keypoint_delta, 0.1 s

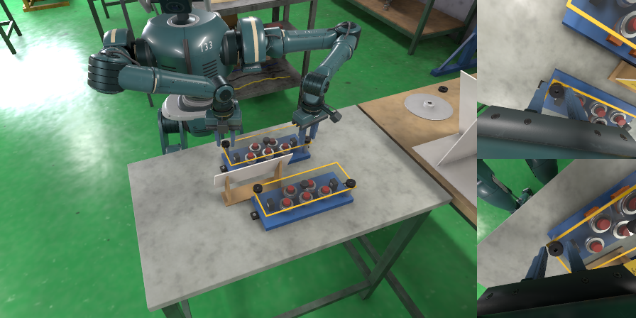R -67 710 764, 0 100 0, 100 0 -5, 36. L 206 710 777, 1 100 0, -85 1 -53, 36. Base. Camera 1656, -2 72 69, 100 3 0

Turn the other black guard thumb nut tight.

R499500500507500473496500527 L500500500520500481480500519
